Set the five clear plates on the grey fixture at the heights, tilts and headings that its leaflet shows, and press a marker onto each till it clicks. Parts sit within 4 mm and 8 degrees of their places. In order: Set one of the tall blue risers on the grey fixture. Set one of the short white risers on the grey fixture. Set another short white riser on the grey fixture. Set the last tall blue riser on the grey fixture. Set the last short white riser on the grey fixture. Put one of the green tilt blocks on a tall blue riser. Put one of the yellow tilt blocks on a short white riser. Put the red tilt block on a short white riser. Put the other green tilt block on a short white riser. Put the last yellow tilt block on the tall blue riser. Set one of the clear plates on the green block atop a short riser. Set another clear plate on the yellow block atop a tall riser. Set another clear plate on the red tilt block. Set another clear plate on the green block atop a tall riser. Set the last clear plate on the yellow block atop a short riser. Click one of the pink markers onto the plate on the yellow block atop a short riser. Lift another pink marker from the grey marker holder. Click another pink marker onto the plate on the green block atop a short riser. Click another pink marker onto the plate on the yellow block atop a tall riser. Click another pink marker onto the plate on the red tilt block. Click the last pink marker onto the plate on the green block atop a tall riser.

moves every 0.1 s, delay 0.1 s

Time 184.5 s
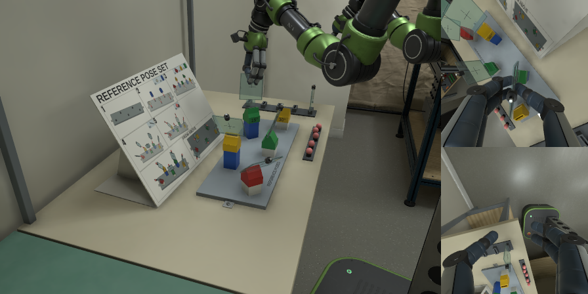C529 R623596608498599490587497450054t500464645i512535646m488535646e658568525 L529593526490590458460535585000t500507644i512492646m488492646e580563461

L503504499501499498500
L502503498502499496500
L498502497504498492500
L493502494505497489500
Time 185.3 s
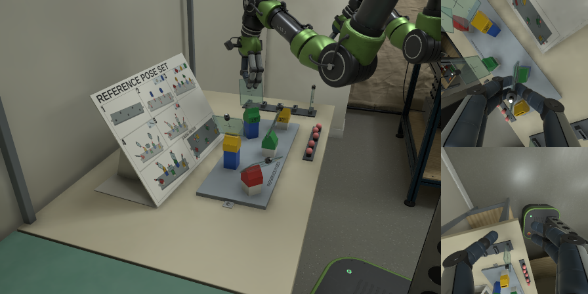C529 R623596608498599490587497450054t500464645i512535646m488535646e658568525 L528596524505593463461536585000t500507644i512492646m488492646e577563460

L501506497
hold
hold
hold
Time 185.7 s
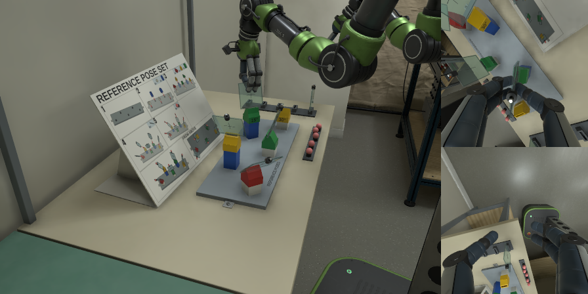C529 R623596608498599490587497450054t500464645i512535646m488535646e658568525 L527598523507593464461536585000t500507644i512492646m488492646e577563459

hold
Lt500480489i500520490m500520490
Lt500493497i500507497m500507497
Lt500501500i500499500m500499500
Lt500502500i500498500m500498500
Lt500503500i500497500m500497500
Lt500504500i500496500m500496500
Lt500510500i500491500m500491500
hold
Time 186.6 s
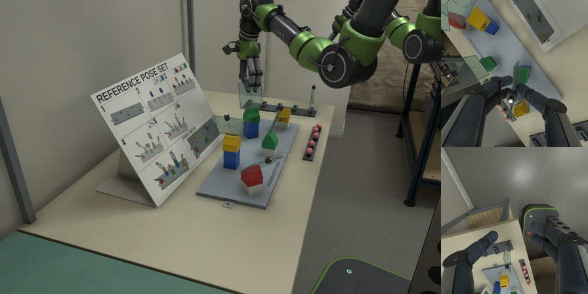C529 R623596608498599490587497450054t500464645i512535646m488535646e658568525 L527599523507593464461536585006t500511645i512488646m488488647e577563459

Lt500507501
hold
L500498499
L499488501
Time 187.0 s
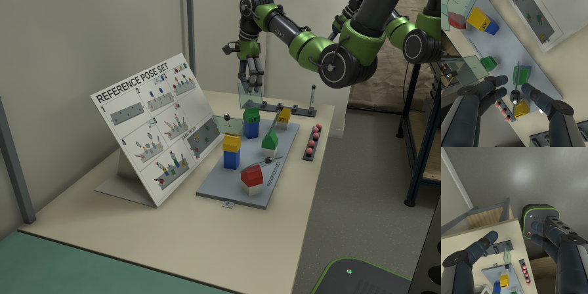C529 R623596608498599490587497450054t500464645i512535646m488535646e658568525 L527599523507593464461536585023t500521646i512481647m488481647e577563459

L498476505501501500500
L499466508501505499500
L502462511500510498500t500499500
L511466516500521496500t500496498i500503499m500503499
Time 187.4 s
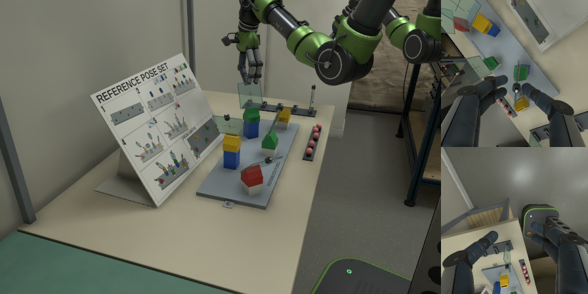C529 R623596608498599490587497450054t500464645i512535646m488535646e658568525 L527591525506593464464535586023t500521646i512481647m488480647e575562461

L521473521501531495500t500498500i500502500m500502500
L531484525502539493500t500496499i500503499m500503499
L538493528502542492500t500493498i500505499m500506499
L542501530503542492500t500501500i500500501m500500501
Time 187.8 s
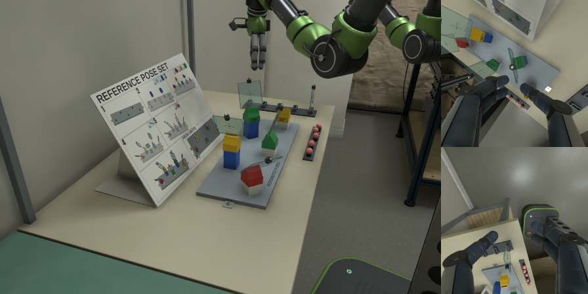C529 R623596608498599490587497450054t500464645i512535646m488535646e658568525 L534583533499593464499536593017t500517645i512483646m488483646e574559467

L544506531503542492500i500499501m500499501
L545510531504541491500
L546512532504541491500t500502501
L547514532504541491500
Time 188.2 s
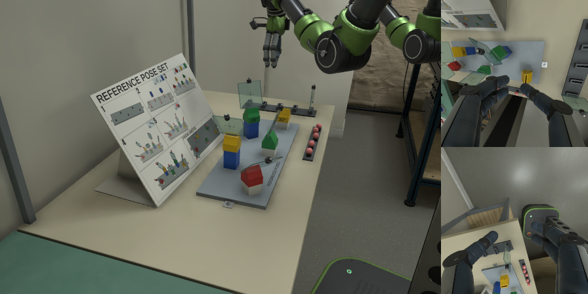C529 R623596608498599490587497450054t500464645i512535646m488535646e658568525 L549585543491595470546531583018t500518645i512483647m488483647e577558471

L547516532505541491500
L547517531505540491500
L546517530505540491500
L545518529505540491500
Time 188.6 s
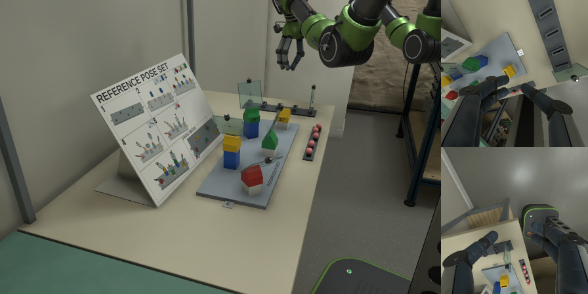C529 R623597608498599490587497450054t500464645i512535646m488535646e658568525 L564590555488597479582521552019t500519645i512483647m488483647e580556476

L544520528506540491500
L543521527506539490500
L541523526506539490500
L536525522506538491500
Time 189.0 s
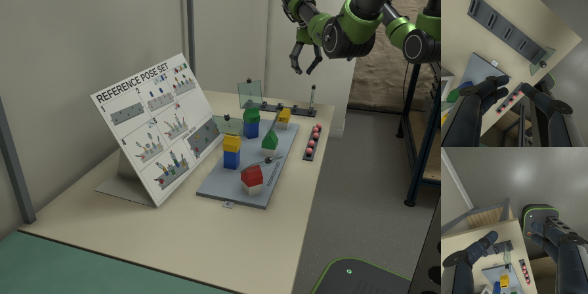C529 R623596608498599490587497450054t500464645i512535646m488535646e658568525 L579598565491599490599510510019t500519645i512483647m488483647e584553483

L531526518506535492500
L522523512505529493500
L515519507504522494500
L507511503503513496500
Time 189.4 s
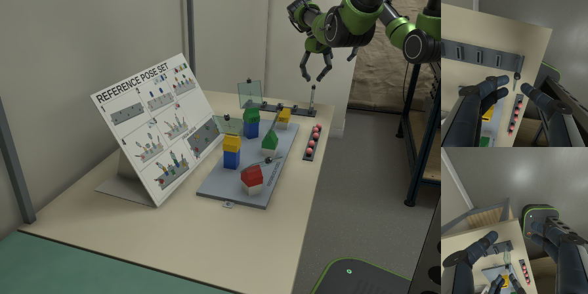C529 R623597608498599490587497450054t500464645i512535646m488535646e658568525 L590607571499600498595501469019t500519645i512483647m488483647e586547492

hold
L501501499
hold
hold
hold
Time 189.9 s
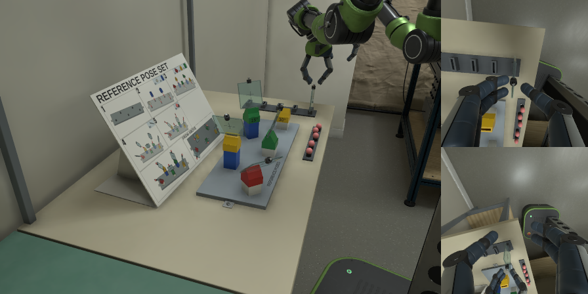C529 R623596608498599490587497450054t500464645i512535646m488535646e658568525 L591608572501600500593499464019t500519645i512483647m488483647e586546493

L500511499
L499522498
L499530498
L500529498
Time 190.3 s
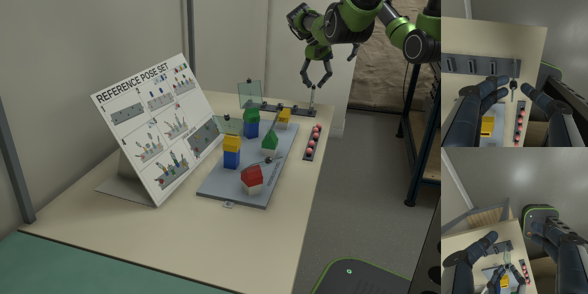C529 R623596608498599490587497450054t500464645i512535646m488535646e658568525 L590613572501600500593499464019t500519645i512483647m488483647e586546493

L500520498
hold
hold
Lt500496500i500504500m500505500
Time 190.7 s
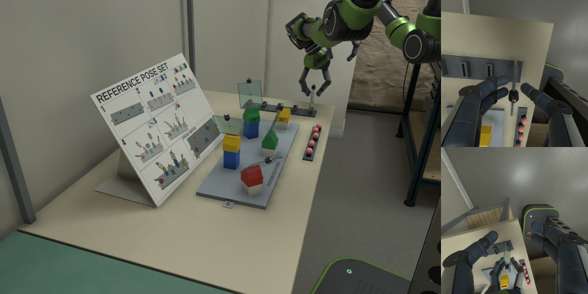C529 R623597608498599490587497450054t500464645i512535646m488535646e658568525 L590620572501600500593499464019t500519645i512483647m488483647e586545495

Lt500495500i500505500
Lt500495500i500505500m500506500
Lt500495500i500505500m500506500
Lt500495500i500505500m500506500
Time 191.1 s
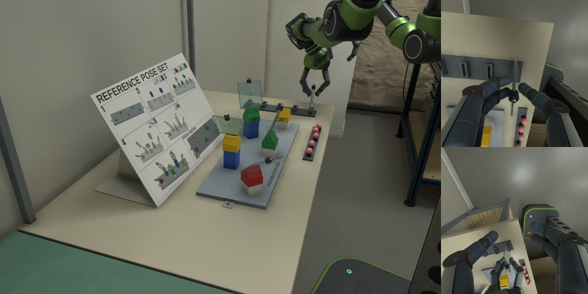C529 R623597608498599490587497450054t500464645i512535646m488535646e658568525 L590620572501600500593499464008t500514646i512488647m488489647e586545494

Lt500495500i500505500m500506500
Lt500495500i500506500m500506500
Lt500499499i500501499m500502499
Lt500487493i500509495m500510494
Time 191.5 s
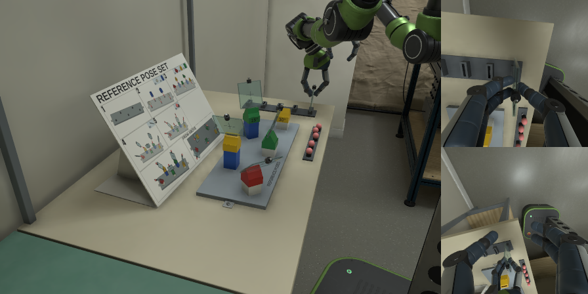C529 R623596608498599490587497450054t500464645i512535646m488535646e658568525 L590620572501600500593499464002t500511646i512491648m488492648e586545494

Lt500476486i500518490m500519489
Lt500470480i500524487m500525486
L501499499t500471482
Lt500472482
hold
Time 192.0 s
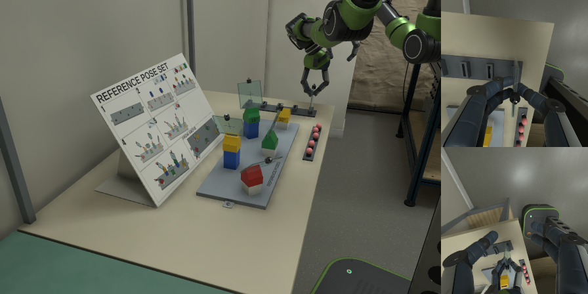C529 R623597608498599490587497450054t500464645i512535646m488535646e658568525 L590620572500600500593499464000t500508644i512492646m488493646e586545494

hold
L500489499
L500480498500499501500
L498474497498493503500
